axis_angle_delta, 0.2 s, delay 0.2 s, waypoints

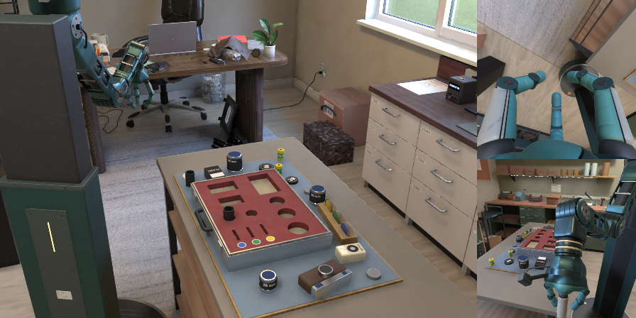R 579 -41 195, 1 1 -100, -89 -45 -1, 41, tips 0 -29 153, 24 14 152, -25 14 153. Base. Camera -1237 -662 885, 89 11 -45, 11 -99 -1

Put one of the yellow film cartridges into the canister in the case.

position: 1.0 0.8 -0.7; rotation: -0.62 0.65 0.44 0.8; gripper: 4.0; thumb: 0.0 0.0 0.0; index: 0.0 0.0 0.0; middle: 0.0 -0.1 0.0
base: 1.6 -0.2 -14.5
